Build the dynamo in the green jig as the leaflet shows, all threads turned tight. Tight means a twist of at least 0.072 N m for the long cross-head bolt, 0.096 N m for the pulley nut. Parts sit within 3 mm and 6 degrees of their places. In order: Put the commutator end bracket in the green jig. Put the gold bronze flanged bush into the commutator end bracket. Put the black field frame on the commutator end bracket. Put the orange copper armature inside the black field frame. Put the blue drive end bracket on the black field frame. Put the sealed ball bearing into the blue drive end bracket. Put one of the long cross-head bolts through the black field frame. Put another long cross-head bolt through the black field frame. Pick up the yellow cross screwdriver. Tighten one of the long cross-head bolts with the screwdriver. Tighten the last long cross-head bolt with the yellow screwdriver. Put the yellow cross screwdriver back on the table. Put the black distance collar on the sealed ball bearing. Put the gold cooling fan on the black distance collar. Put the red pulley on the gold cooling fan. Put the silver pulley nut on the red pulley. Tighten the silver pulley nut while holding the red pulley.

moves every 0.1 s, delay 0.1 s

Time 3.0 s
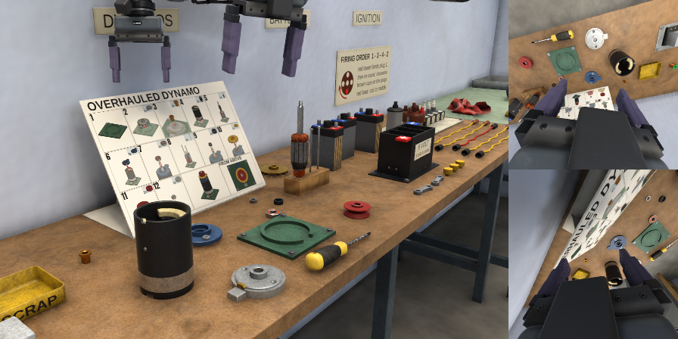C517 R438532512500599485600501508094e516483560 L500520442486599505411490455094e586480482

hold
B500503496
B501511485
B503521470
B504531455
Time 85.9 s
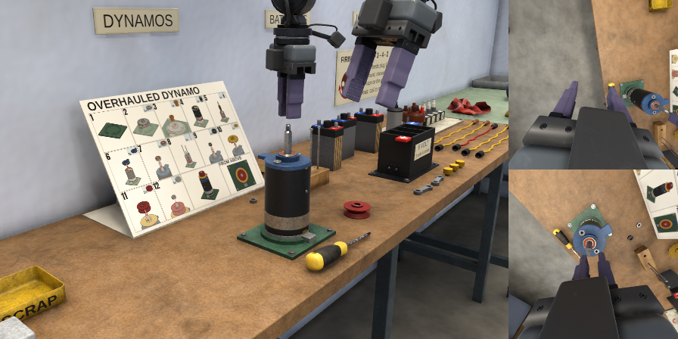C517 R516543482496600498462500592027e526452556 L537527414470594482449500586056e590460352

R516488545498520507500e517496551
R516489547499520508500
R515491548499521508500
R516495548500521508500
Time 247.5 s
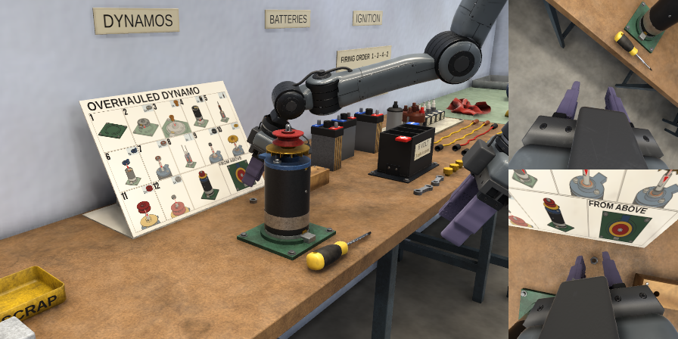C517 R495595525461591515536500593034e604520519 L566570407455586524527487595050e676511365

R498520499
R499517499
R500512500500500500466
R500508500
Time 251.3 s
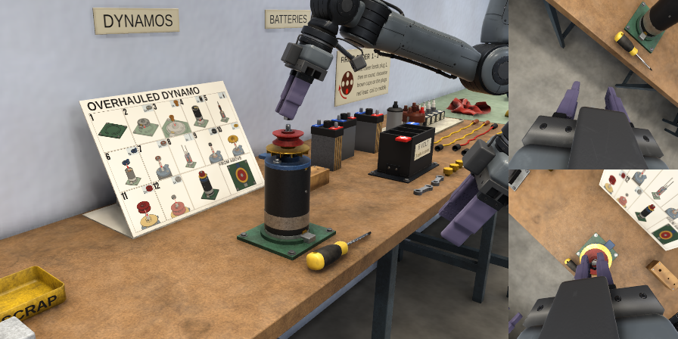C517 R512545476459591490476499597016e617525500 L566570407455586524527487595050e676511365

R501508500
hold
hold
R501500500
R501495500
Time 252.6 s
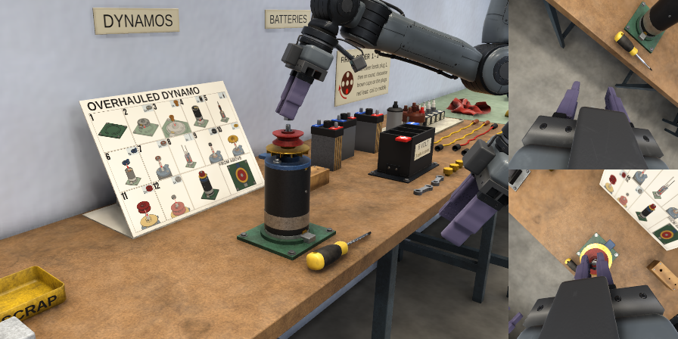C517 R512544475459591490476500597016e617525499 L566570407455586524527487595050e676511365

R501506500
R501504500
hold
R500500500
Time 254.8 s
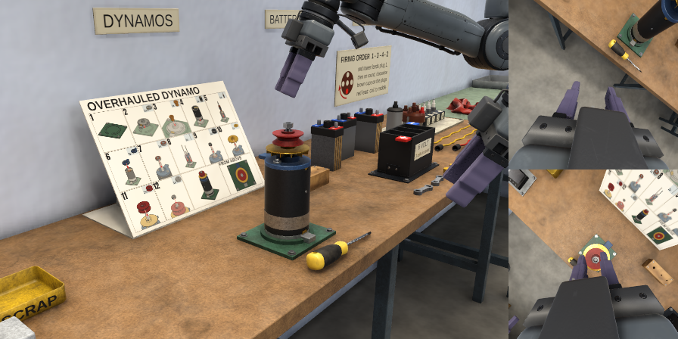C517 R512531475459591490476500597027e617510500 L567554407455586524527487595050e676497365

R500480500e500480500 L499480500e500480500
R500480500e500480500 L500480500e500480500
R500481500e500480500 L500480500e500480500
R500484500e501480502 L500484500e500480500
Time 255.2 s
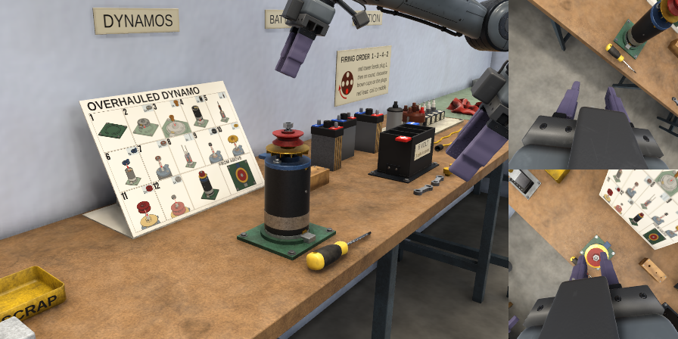C517 R512522475459591490476500597027e617501500 L566545407455586524527487595050e676488365

R500490500e502484503 L500491500e499484500
L500497500
hold
hold
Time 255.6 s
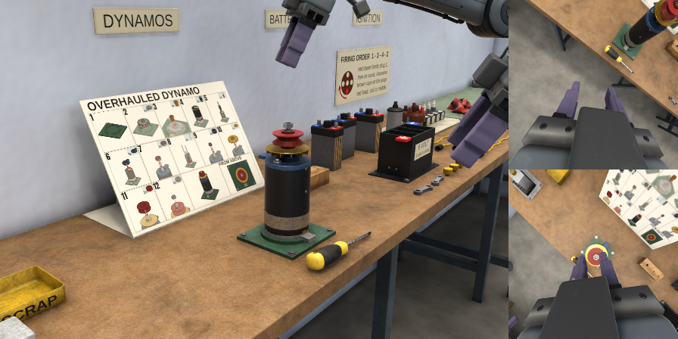C517 R512520476460591490476500597027e617497501 L566543407455586525527487595050e676484365

R500499500
hold
R500504500501497497500 L497501504501501502530
R501513500502490492500 L491503511501503506500
R502524500505482487500 L483505520502506512500
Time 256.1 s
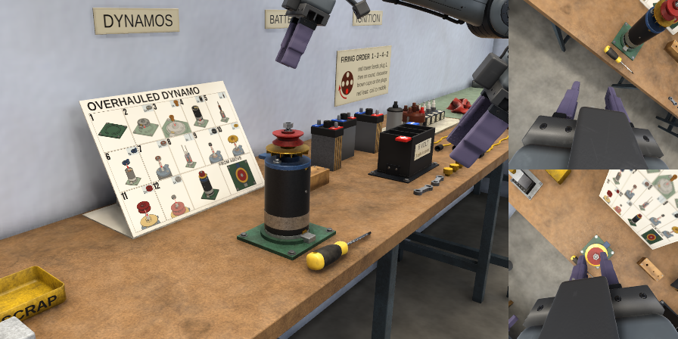C517 R512521476463592490472499596027e616497496 L565543408453585526528487595050e675484364

R503535499509475481500 L476507529504509517500
R503539501511469479500 L471507536506511520500
R502537502511467483500 L468507539508512521500
R502530502509464490500 L469508540509512521500
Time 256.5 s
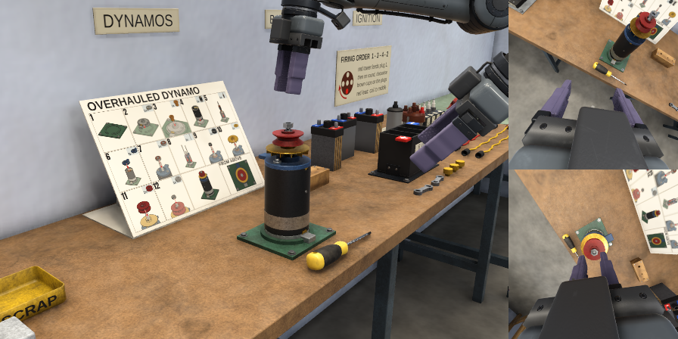C517 R513536475493600494436500577027e602493493 L554546422438568538545491589080e667489365

R502517502505460496500 L470508541510513521500
R500506501502458499500 L471508541512513521500
R500502500500457500500 L471508541513514520500
R500501500500456500500 L472507541514514519500
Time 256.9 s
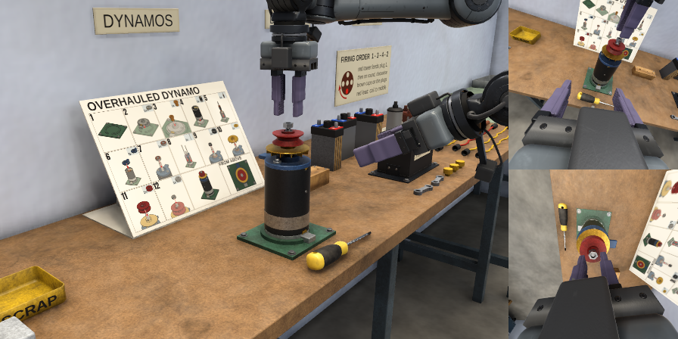C517 R514543476500600500406500534027e598491494 L542550437430543557561494579080e656494367

R500502500500456500500 L472507541515514518500
R499502500499457500500 L474506539514513516500
R499502500499457500500 L476504534511511512500
R500502499500458500500 L480503528508507507500
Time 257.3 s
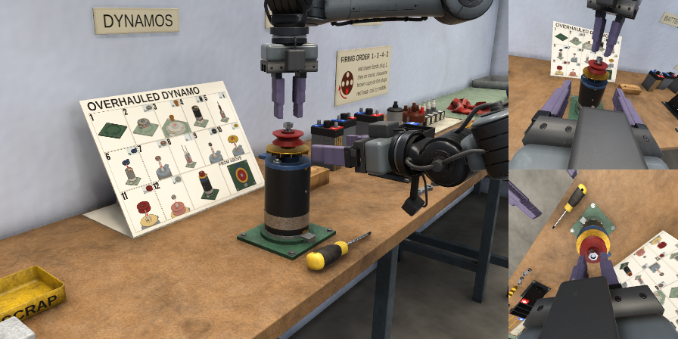C517 R514544476500600500408500460027e594489494 L529553456437507578578499563080e622498376

R500502500500460500500e494497503 L486502520504503503500
R501502500500466500500 L492501513
R501502500500475500500e499500501 L496501507
R500501500500483500500 L497501504
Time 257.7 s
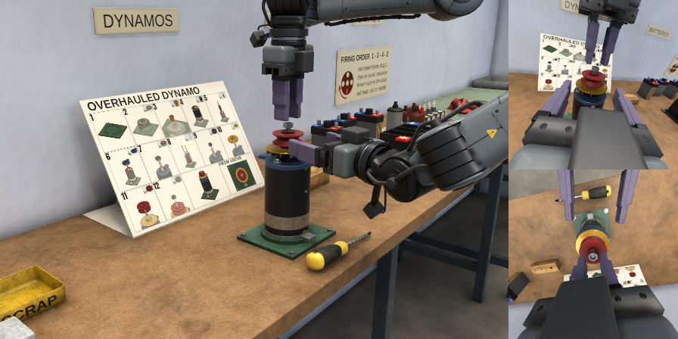C517 R514545476500600500444500417027e592488495 L523553464441500581581500559080e612496382

R500501500500490500500
R500500500500495500500e502501500
R500500500e504501500
hold
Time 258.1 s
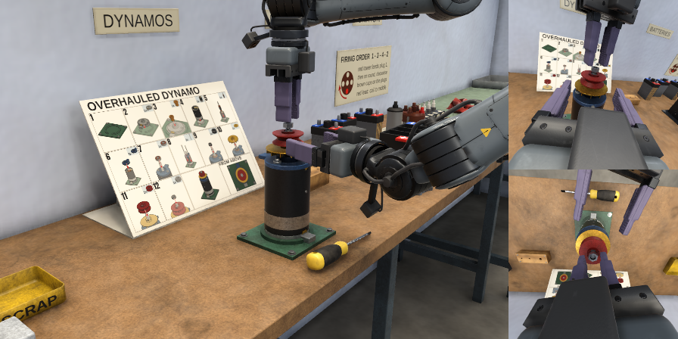C517 R514545476500600500456500410027e592488495 L522554465441500581581500559080e611496382

hold
hold
R500500500500504500500 L494500509
R500501500500509500500 L487500518500501500500
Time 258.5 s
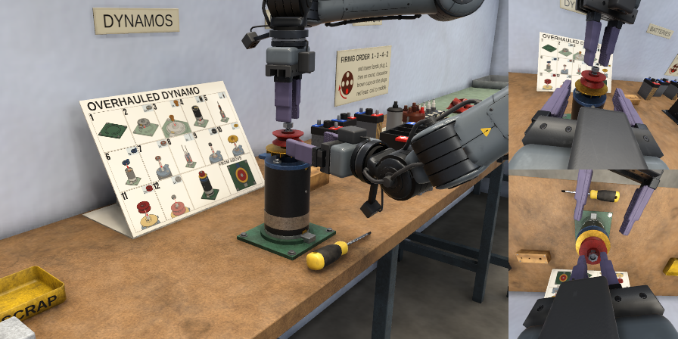C517 R514545476500600500456500410027e592488495 L522554465441500581581500559080e611496382

R500501501500514500500 L482498524
R501501500500517500500 L482499524
R501502499500517500500 L487500520
R500501500500514500500 L490500515500500500460
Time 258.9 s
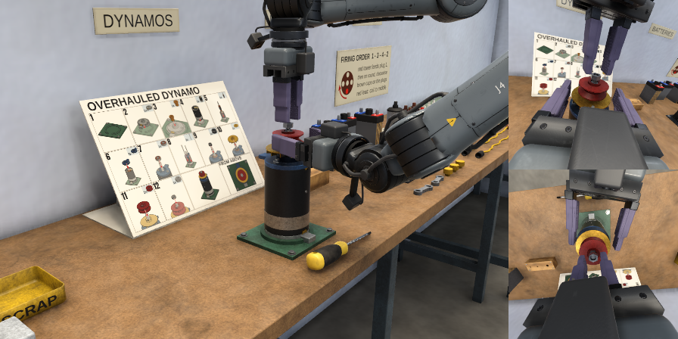C517 R514546476500600500437500423027e594489496 L515553475442500581581500558080e598491394

R500503500500509500500 L493501509500500500460
R500505500500505500500 L496500506499500500460
R501505500 L498501503
R501504499 L500501501500500500460
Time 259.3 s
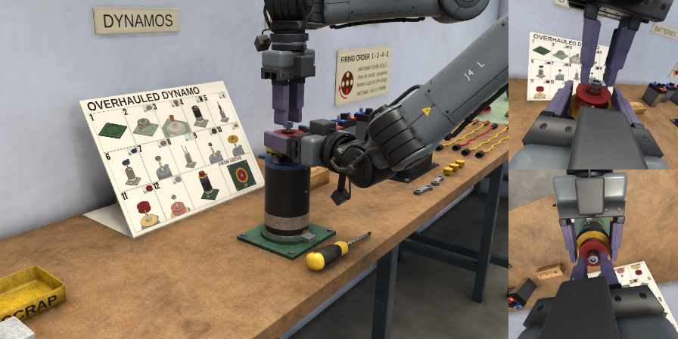C517 R514547476500600500427500431027e595490497 L512553479442500581581500558059e593488398

R500503500 L500500500500500500490
L500500500500500500490
R500500500 L500500500500500500490
hold
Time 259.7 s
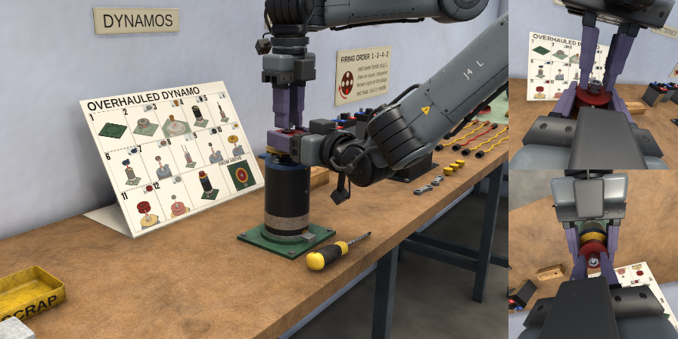C517 R514548476500600500427500431027e595490498 L512553479442500581581500558058e593488398

hold
hold
hold
R500500500500500500473
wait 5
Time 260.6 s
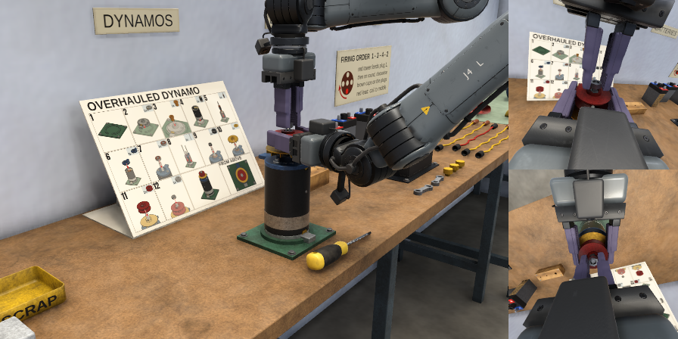C517 R514548476500600500428500431016e595490497 L512553479442500581581500558058e593488398

hold
hold
R500500500500513500500
R500500500500535500500
R500500500500551500500
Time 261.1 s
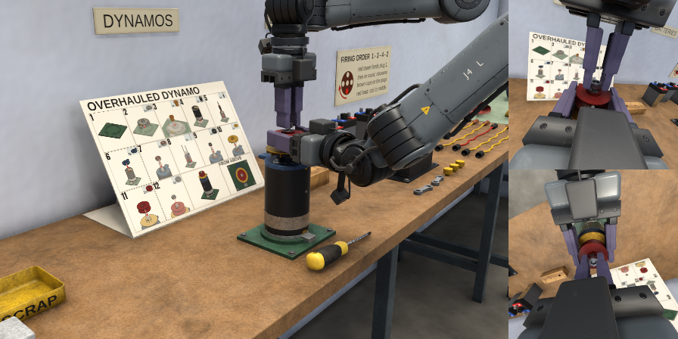C517 R514548476500600500418500443016e595490497 L512553479442500581581500558058e593488398

R500500500500556500500
R500500500500555500500
R500500500500555500500
R500500500500556500500
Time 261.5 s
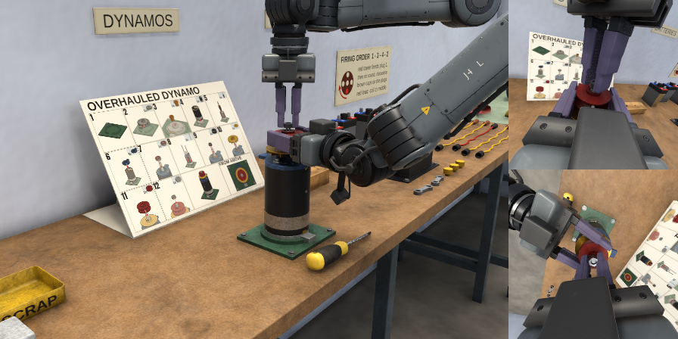C517 R514548476500600500406500533016e600492497 L512553479442500581581500558058e593488398

R500500500500556500500
R501500500500556500500
R501500500500556500500
R501500500500556500500
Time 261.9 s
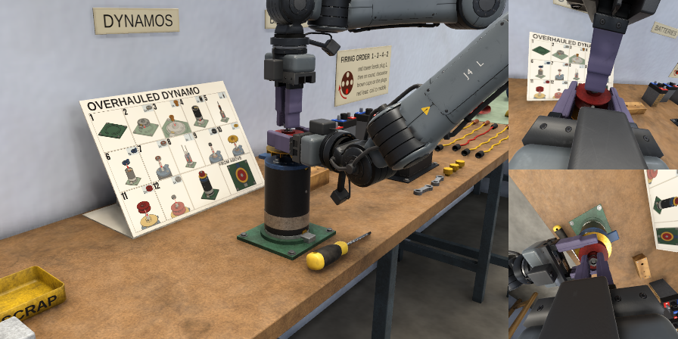C517 R514548476500600500454500589016e602493497 L512553479442500581581500558058e593488398

R500500500500556499500
R500500499500556499500
R501500499500555500500
R501500499500555500500 L500500500
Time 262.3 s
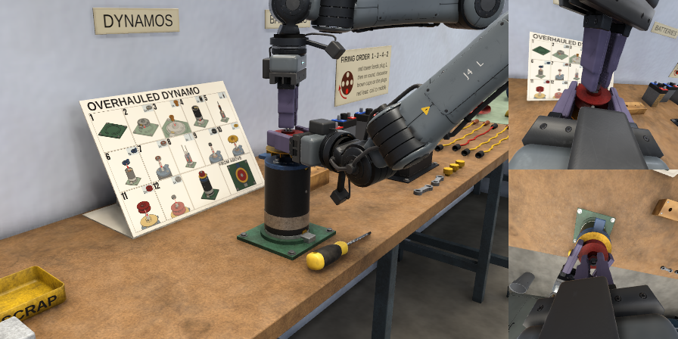C517 R514548476499600500547500588016e602493497 L512553479442500581581500558058e593488398

R500500499500556500500
R500500499500556500500
R500500499499556500500
R500500499499555500500
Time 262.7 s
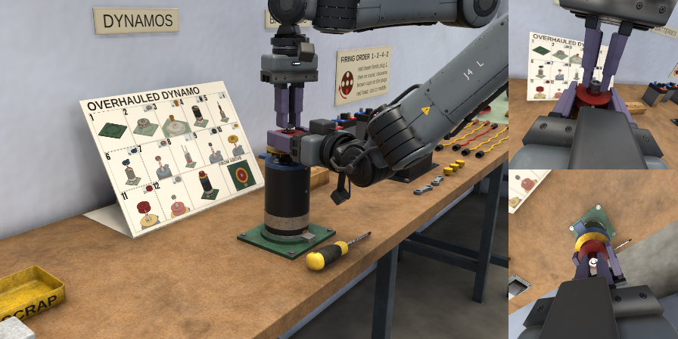C517 R514549476500600500597500522016e599492496 L512553479442500581581500558058e593488398

R500500499500555500500
R500500499500556500500
R500500499499556500500
R500500499500543500500
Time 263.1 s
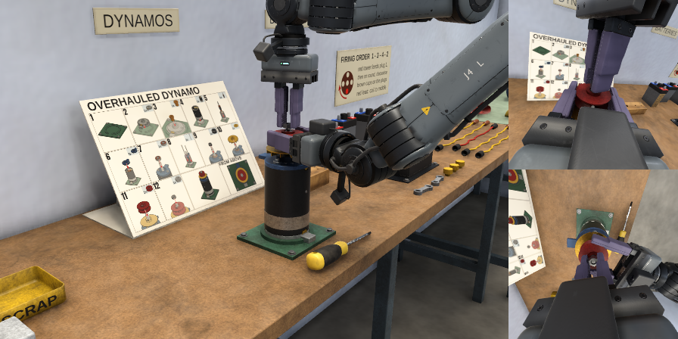C517 R514549476500600500581500441016e594489492 L512553479441500581581500559058e593488398

R500500499500520500500
hold
hold
R499500499500500500510
R500500499500500500509
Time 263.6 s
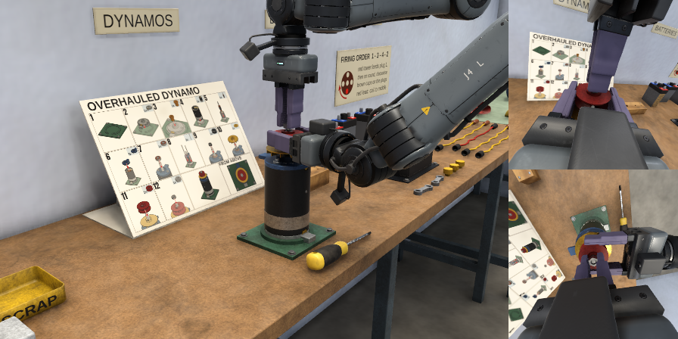C517 R514549476500600500569500427016e593488491 L512553479441500581581500559058e593488398

hold
hold
hold
hold
R499500500500496500500
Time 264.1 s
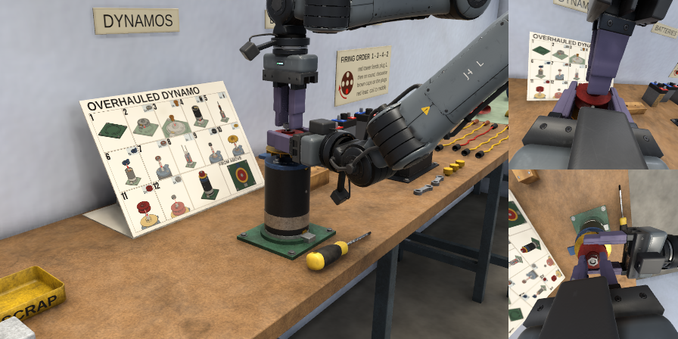C517 R514549476500600500569500428025e593488491 L512553479442500581581500558058e593488398

R499500500500476500500
R500500501500454500500
R501501501500444500500
R500500500500443500500
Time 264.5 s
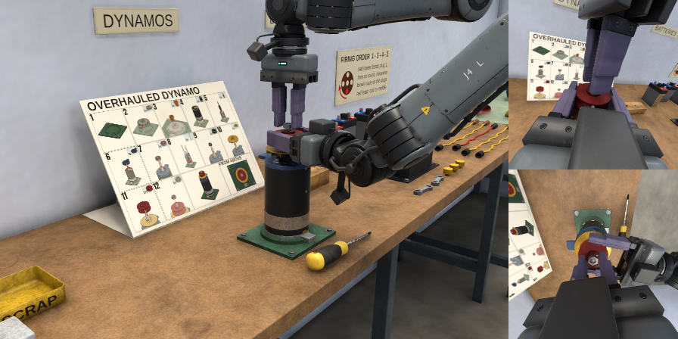C517 R514549476500600500594500467025e596490494 L512553479442500581581500558058e593488398

R500500500500444500500
R500500501500444500500
R500500500500443500500
R499499499499443500500
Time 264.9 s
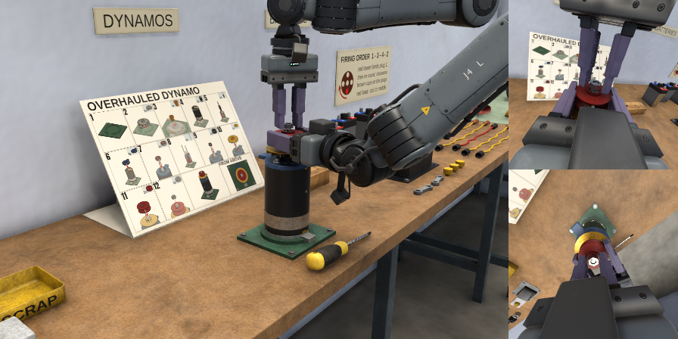C517 R514549476500600500586500551025e600492497 L512553479442500581581500558058e593488398

R500500500500443500500
R501500500500443500500
R500500500500444500500
R499500500500443500500
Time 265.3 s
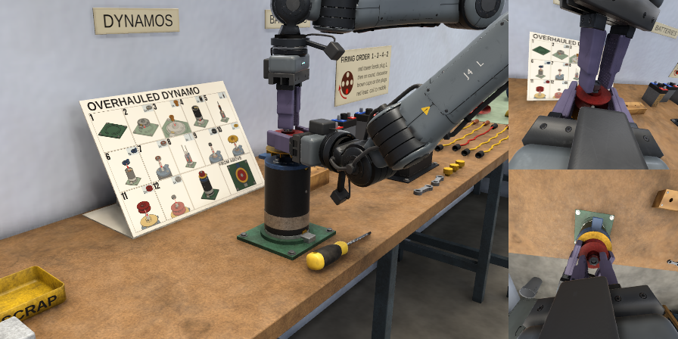C517 R514549476500600500516500599025e602493498 L512553479442500581581500558058e593488398

R500500500500443500500
R500500500500443500500
R500500500500443500500
R500500500500444500500
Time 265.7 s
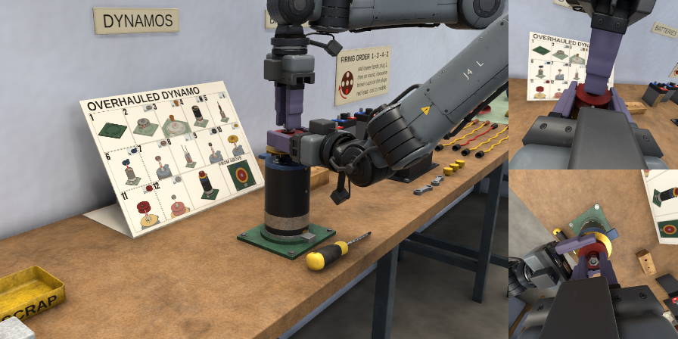C517 R514549476500600500443500582025e602493498 L512553479442500581581500558058e593488398

R500500500500444500500
R500500499500443500500
R500500500500443500500
R500500500500443499500
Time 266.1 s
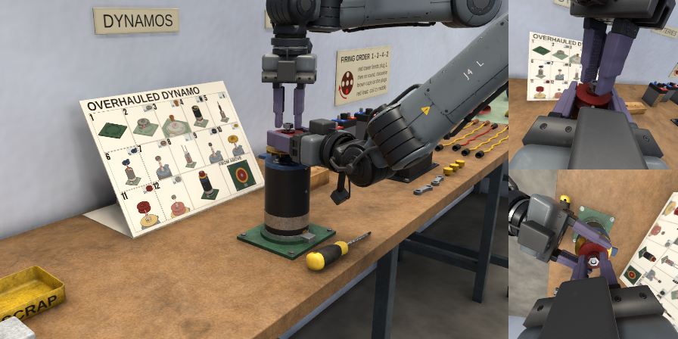C517 R514549476499600500400499499025e599492498 L512553479442500581581500558058e593488398

R500500500500443500500
R500500500500443500500
R500500501500443500500
R499499500500448500475
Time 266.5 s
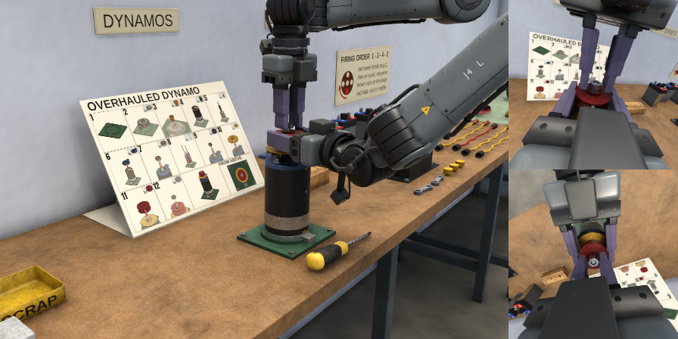C517 R514549476500600500437500422025e593489499 L512553479442500581581500558058e593488398

R500500500500468500500
hold
R501500500500499499500
R500500499
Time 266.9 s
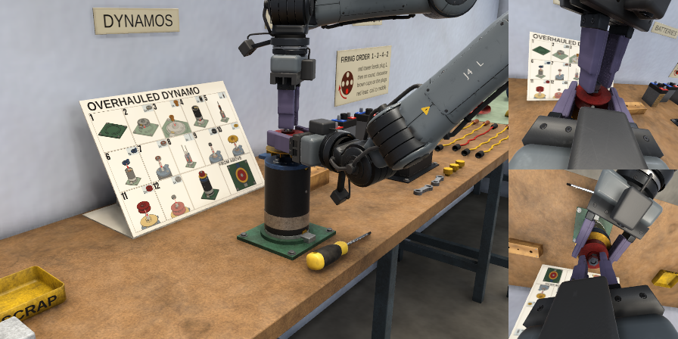C517 R514549476500600500472500404025e590488499 L512553479442500581581500558058e593488398

R500500499500500500500
R500500500500504500500
R500500500500524500500
R500500500500546500500
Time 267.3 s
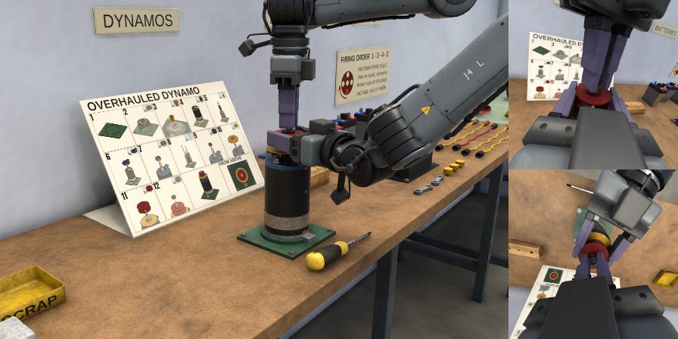C517 R514549476500600500470500405016e590488499 L512553479442500581581500558058e593488398

R500500500500556500500
R500500500500557500500
R500500500500557500500
R500500500500557500500
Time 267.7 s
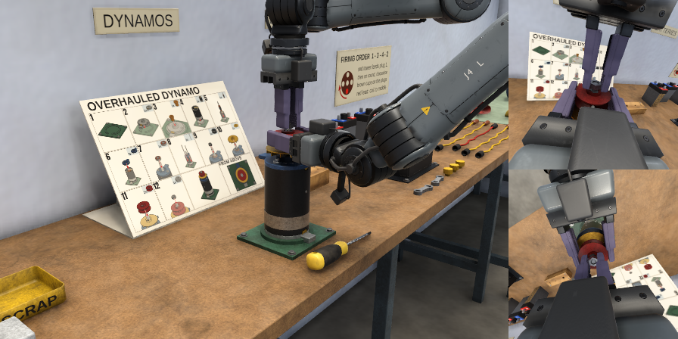C517 R514549476500600500407500463016e598491497 L512553479442500581581500558058e593488398

R500500500500557500500
R500500500500557500500
R500500500500557500500
R500500500500557500500
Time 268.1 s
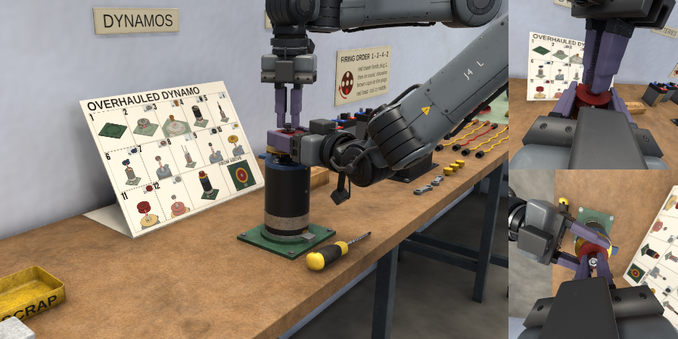C517 R514549476500600500412500547016e601493497 L512553479442500581581500558058e593488398

R500500500500557500500
R500500500500557500500
R501500500500557500500
R501500500500557500500
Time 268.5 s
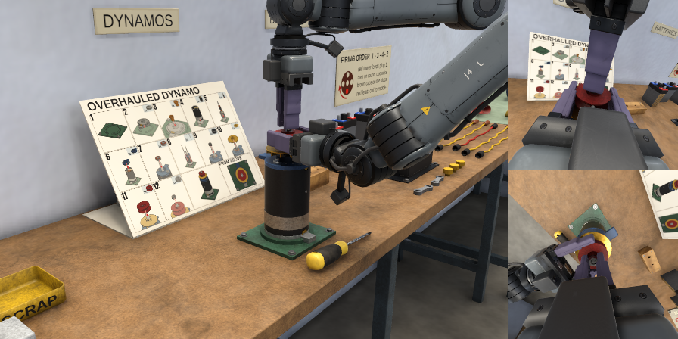C517 R514549476500600500480500598016e602493498 L512553479442500581581500558058e593488398

R500500500500556500500
R500500499499556500500
R500500499499557500500
R500500499500557500500
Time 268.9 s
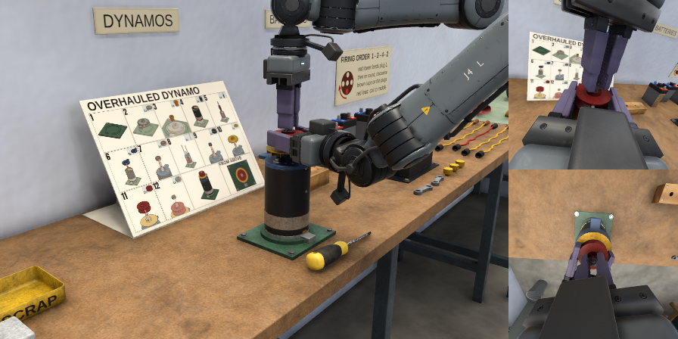C517 R514549476500600500553500585016e602493497 L512553479442500581581500558058e593488398

R500500499500557500500
R500500499499557500500
R500500499499557500500
R500500499500557500500
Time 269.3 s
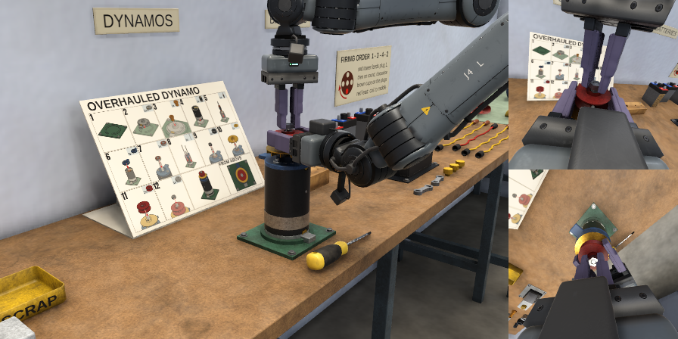C517 R514549476500600500599500514016e599491496 L512553479441500581581500559058e593488398

R500500499500557500500
R500500499499553500500
R500500499500533500500
R500500499500511500500
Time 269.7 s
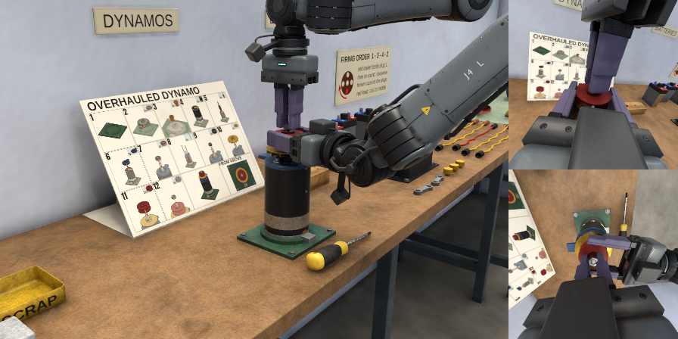C517 R514549476500600500572500430016e593488491 L512553479441500581581500559058e593488398

hold
hold
R500500499500499500510
R500500499500499500509
hold
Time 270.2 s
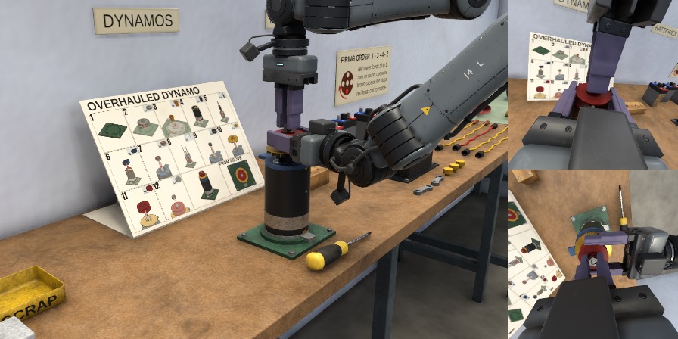C517 R514549476500600500569500427017e593488491 L512553479442500581581500558058e593488398

R500500500
R500500501500487500500
R499500501500464500500
R500500500500448500500
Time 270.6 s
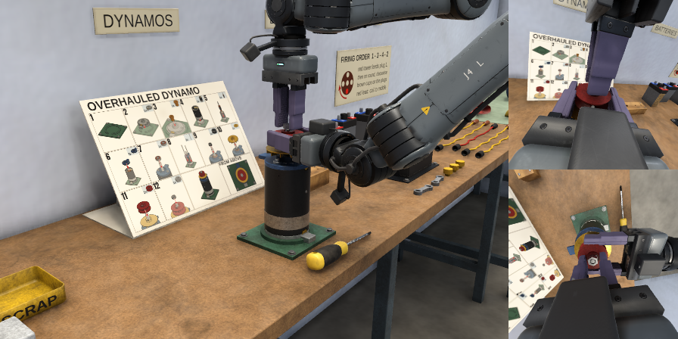C517 R514549476500600500579500439025e595489492 L512553479442500581581500558058e593488398

R500500500500443500500
R500500500500443500500
R500500500500444500500
R500500501500443500500
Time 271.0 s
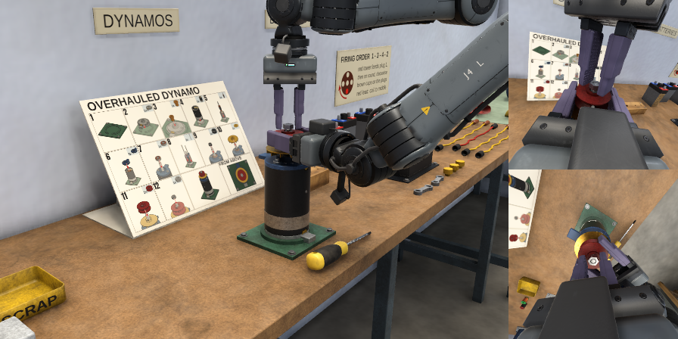C517 R514549476500600500598500521025e599492496 L512553479442500581581500558058e593488398

R500500500500443500500
R500500500499443500500
R500500500499443500500
R500500500500444500500
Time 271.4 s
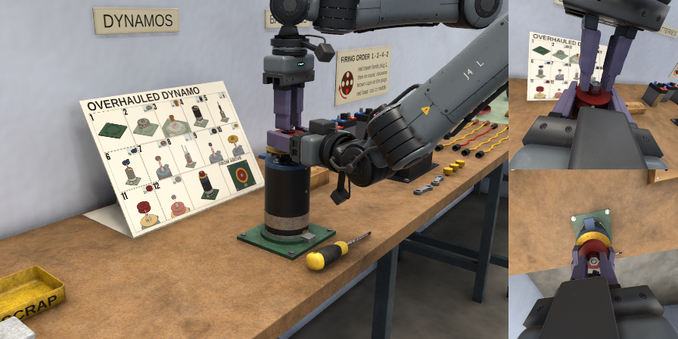C517 R514549476500600500546500589025e602493497 L512553479442500581581500558058e593488398

R500500500500444500500
R500500500500443500500
R500500499500443500500
R500500500500443500500
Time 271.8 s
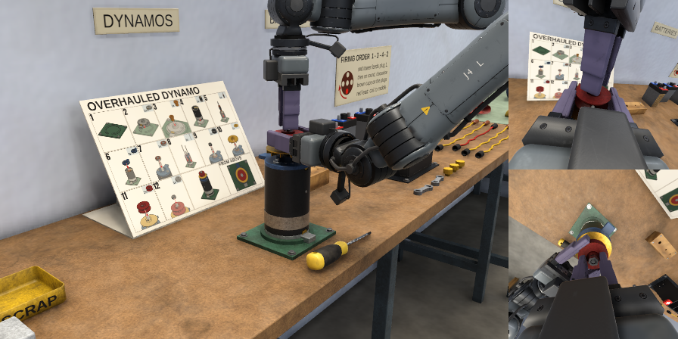C517 R514549476500600500463500593025e602493498 L512553479442500581581500558058e593488398

R500500500500443500500
R500500500500443500500
R500500500500443500500
R499500500500443500500
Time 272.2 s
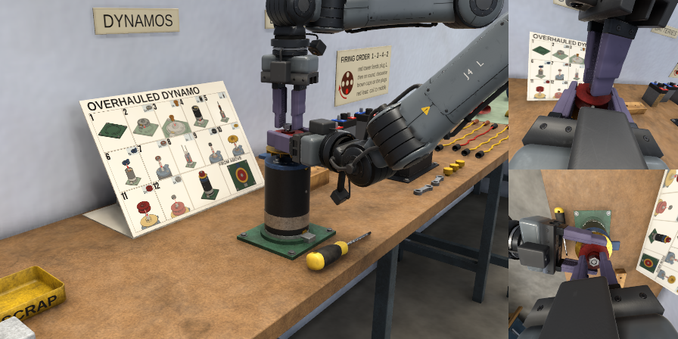C517 R514549476500600500409500541025e601492498 L512553479442500581581500558058e593488398

R500500500500443500500
R500499500500443500500
R500500500500443500500
R500500500500444500500
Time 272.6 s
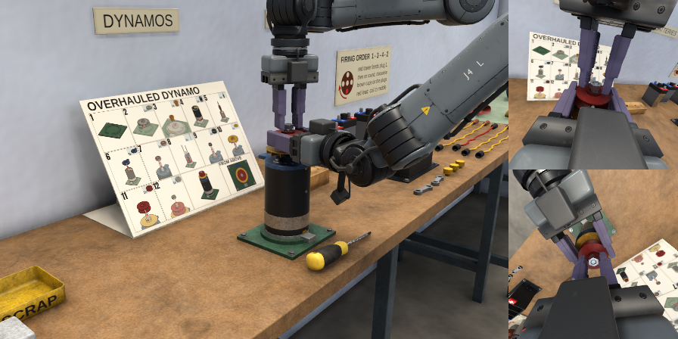C517 R514549476500600500410500456025e597491498 L512553479442500581581500558058e593488398

R500500501500444500500
R500500500500456500475
R500500500500479499500
hold
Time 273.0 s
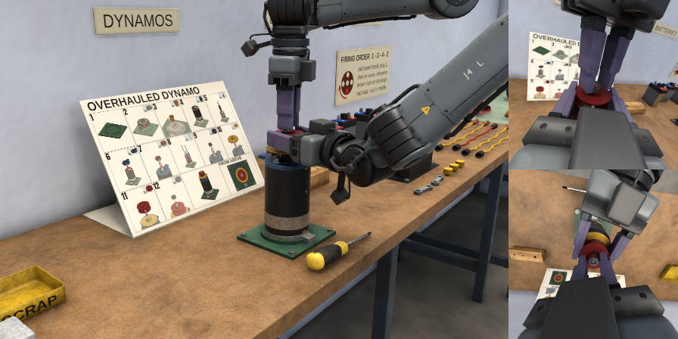C517 R514549476499600500471500404025e590488500 L512553479442500581581500558058e593488398

hold
hold
hold
R500500499500513500500
